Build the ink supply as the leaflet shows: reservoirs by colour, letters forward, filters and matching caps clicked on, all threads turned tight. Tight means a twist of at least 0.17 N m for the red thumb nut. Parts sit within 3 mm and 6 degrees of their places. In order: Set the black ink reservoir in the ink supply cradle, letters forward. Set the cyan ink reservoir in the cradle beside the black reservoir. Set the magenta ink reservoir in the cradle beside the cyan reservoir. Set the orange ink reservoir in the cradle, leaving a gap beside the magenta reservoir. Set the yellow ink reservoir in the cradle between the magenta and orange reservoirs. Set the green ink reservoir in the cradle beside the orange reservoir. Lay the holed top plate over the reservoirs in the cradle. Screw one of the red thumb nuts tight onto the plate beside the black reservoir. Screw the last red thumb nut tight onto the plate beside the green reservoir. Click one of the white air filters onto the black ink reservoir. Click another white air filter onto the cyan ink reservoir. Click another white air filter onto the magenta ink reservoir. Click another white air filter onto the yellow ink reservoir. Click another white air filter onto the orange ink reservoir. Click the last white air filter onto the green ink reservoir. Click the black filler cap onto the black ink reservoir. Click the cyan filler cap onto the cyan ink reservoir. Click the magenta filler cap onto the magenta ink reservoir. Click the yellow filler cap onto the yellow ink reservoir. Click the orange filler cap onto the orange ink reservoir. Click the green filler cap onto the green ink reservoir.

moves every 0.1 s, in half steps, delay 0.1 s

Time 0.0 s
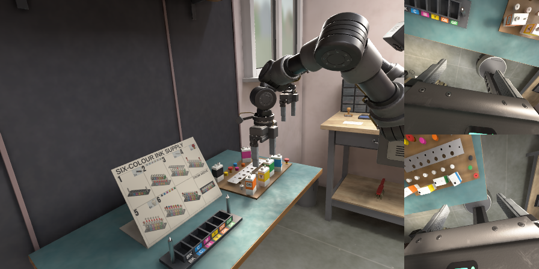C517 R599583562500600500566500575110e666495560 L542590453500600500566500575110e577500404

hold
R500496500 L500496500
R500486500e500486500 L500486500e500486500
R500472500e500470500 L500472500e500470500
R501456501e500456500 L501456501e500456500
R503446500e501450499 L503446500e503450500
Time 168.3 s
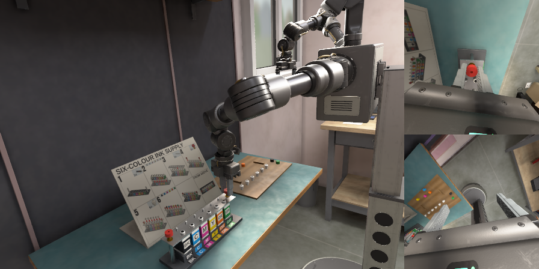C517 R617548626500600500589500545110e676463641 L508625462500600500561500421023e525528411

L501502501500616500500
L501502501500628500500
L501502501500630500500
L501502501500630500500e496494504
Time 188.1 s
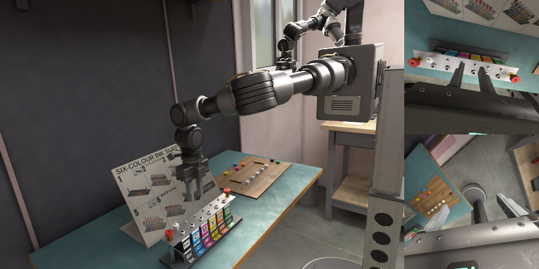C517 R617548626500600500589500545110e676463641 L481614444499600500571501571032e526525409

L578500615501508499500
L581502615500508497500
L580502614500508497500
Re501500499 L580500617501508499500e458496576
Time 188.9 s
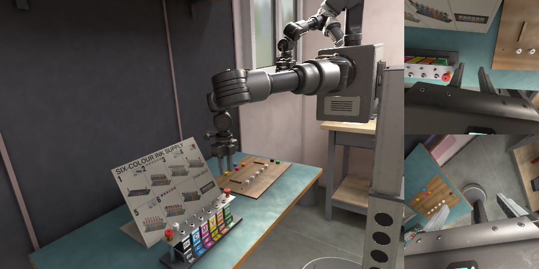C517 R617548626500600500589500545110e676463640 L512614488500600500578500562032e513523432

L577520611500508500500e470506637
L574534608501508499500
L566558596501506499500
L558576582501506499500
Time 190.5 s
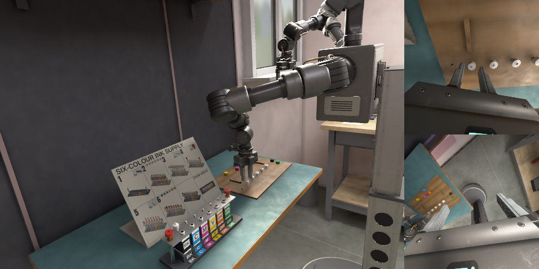C517 R617548626500600500589500545110e677463640 L536643522500600499584500555032e510543477

L500524500
L501510499500500500476
hold
hold
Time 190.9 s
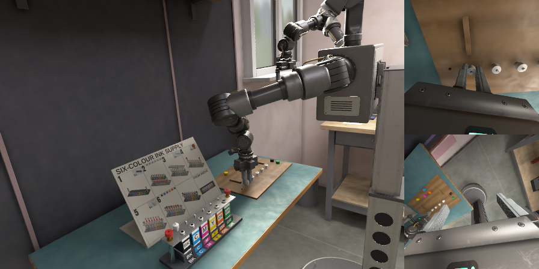C517 R617548626500600500589500545110e677463640 L536648523500600500584500555018e511547477

L500500500
L500496500
L500476500
L499450499
L496414493
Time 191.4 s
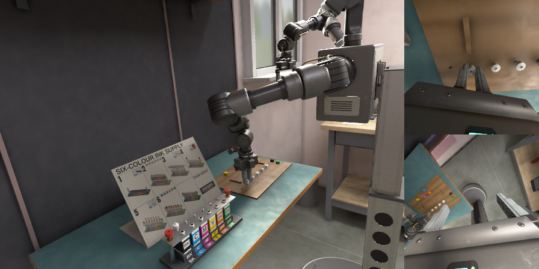C517 R617548626500600500589500545110e677463640 L536646522500600500584500554017e511546477

L490392482500496500500
L475382463500494500500
L460390440500492500500
L442410415500492500500e498422388
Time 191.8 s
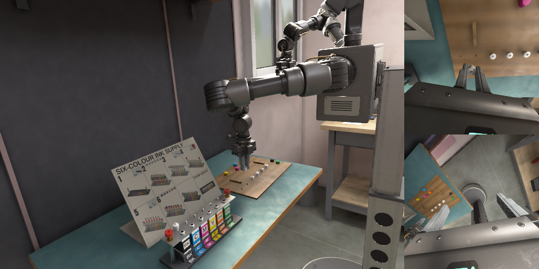C517 R617548627500600500589500545110e676463640 L533626518500600500582500557017e508534471

L431436399499492499500e509426374
L423460386499492499500e522452366
L420480383499492499500e530476363
L420492381500490500500
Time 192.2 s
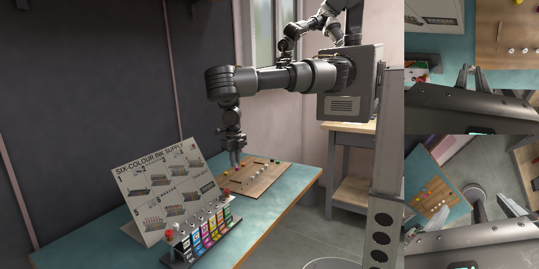C517 R617548626500600500589500545110e676463640 L520614499500600500579500561017e509521448

L420498383500490500500
L420500381499490501500
L419500382499490501500
L420500383499490501500
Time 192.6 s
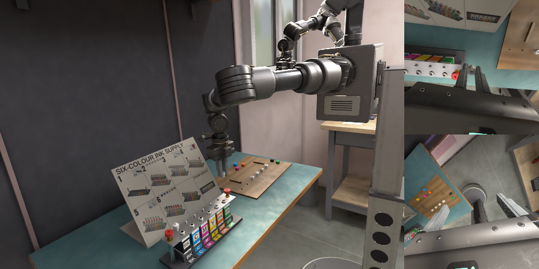C517 R617548626500600500589500545110e676463640 L504613476501600500575499566017e517521424

L420500383499492501500
L419500382499492501500
L420502383499492501500e525502468
L420504383499492501500
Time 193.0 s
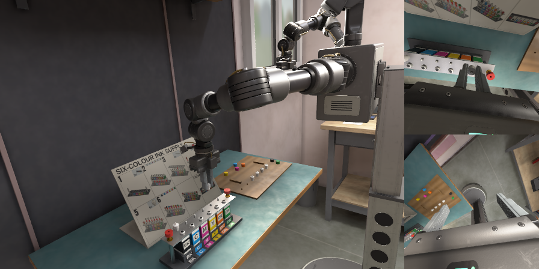C517 R617548626500600500589500545110e676463640 L488613454501600500571499570017e524523412

L420506386499492501500
L428512399499494501500
L441518417499496501500
L459524445499498501500
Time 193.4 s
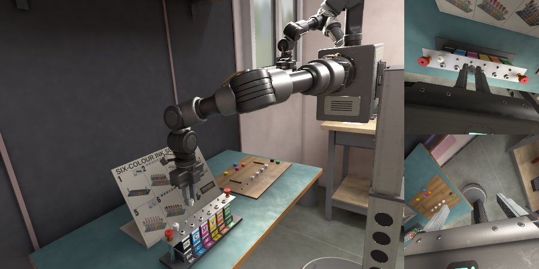C517 R617548626500600500589500545110e677463640 L474615433501600501568499573017e526524410

L475526468499498501500
L488518489
hold
hold
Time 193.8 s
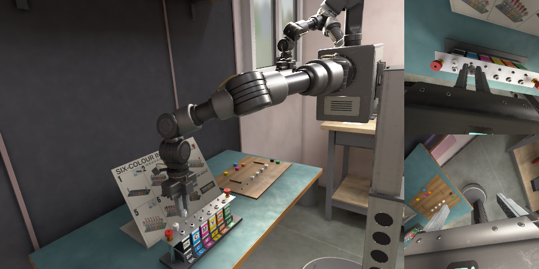C517 R617548626500600500589500545110e676463640 L469619427500600500567500574017e524525413

hold
hold
L503506497
L506512497
L506518497
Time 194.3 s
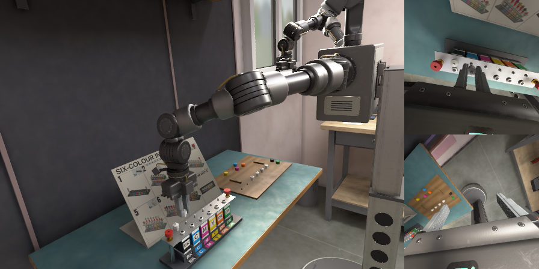C517 R617548626500600500589500545110e676463640 L469620427500600500567500574017e524526413

L503520500
L501524499
L500524500
L500516500
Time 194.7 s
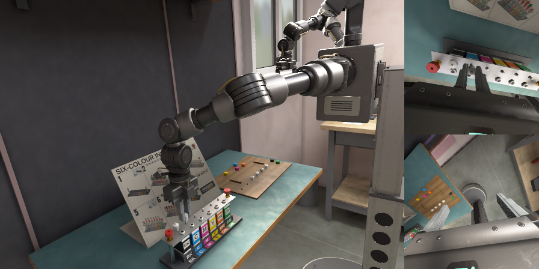C517 R617548626500600500589500545110e676463640 L470623426500600500567500574017e523527413

hold
hold
L500508500
L500518500
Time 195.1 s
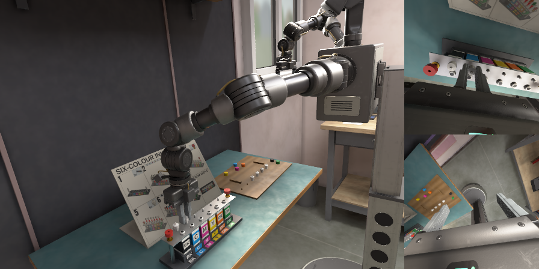C517 R617548626500600500589500545110e676463640 L470625426500600500567500574017e523528414

L500524500
L500530500
hold
hold
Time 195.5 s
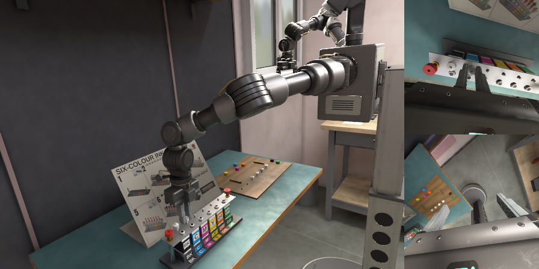C517 R618548627500600500589500545110e676463640 L470626426499600500567501574017e523528414

L500518497
L500510497
L500504497
L501498499
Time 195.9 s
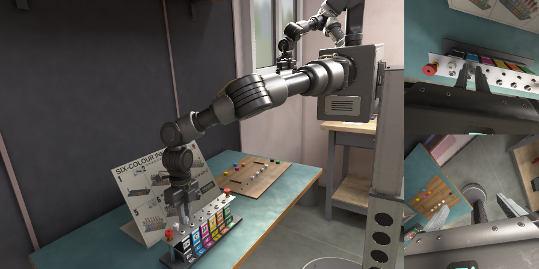C517 R617548626500600500589500545110e676463640 L470626426500600500567500574017e523528414

L500496500
hold
hold
hold
L501498501500500500511
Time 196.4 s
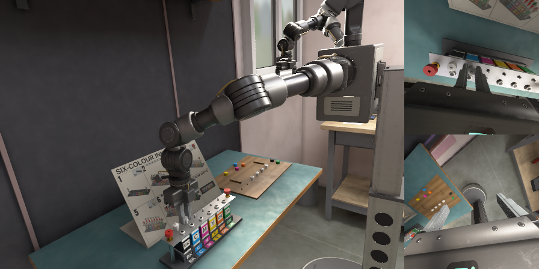C517 R617548626500600500589500545110e677463640 L470626426500600500567500574017e523528414

hold
hold
hold
hold
